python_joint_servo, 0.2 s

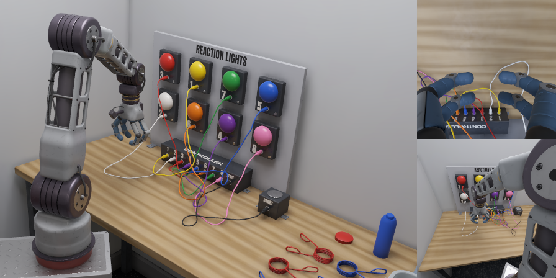R joints 31 7 117 0 55 -68, 681 -218 187, 0 -1 -100, 79 62 0, 36, tips 18 -26 130, 18 26 130, -18 26 131, -18 -26 131. Torso joints 301. Base. Camera -925 -73 893, 89 -24 -39, -23 -97 8
arm.servo_j([0.534, 0.126, 2.043, -0.004, 0.965, -1.195])
arm.gripper.move(0.036)
arm.move_thumb(0.018, -0.026, 0.130)
arm.move_index(0.018, 0.026, 0.130)
arm.move_middle(-0.018, 0.026, 0.131)
arm.move_ring(-0.018, -0.026, 0.131)
torso.move(0.301)
base.move(0.000, 0.000, 0.000)

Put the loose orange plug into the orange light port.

finish()
